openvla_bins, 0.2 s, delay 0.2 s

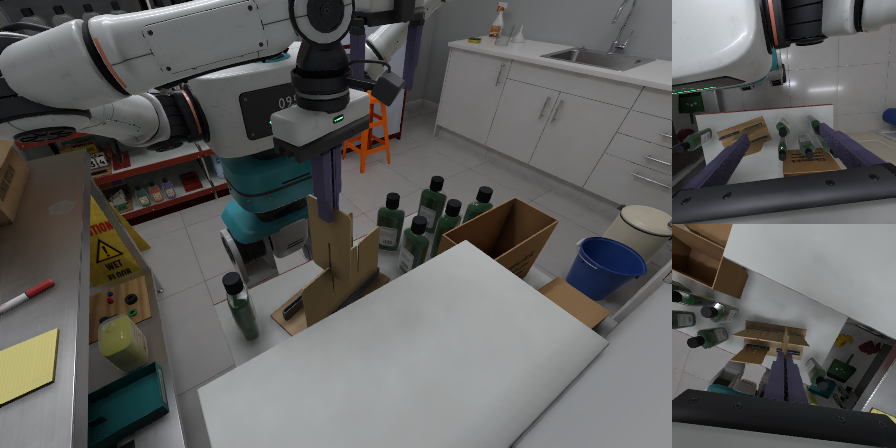R -12 -20 466, 2 76 65, -67 50 -55, 2. L 99 -279 624, 2 76 65, 81 -40 43, 128. Base. Camera 586, -2 -76 -65

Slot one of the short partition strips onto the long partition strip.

129 153 149 128 128 128 1 128 128 128 128 128 128 255 128 128 128
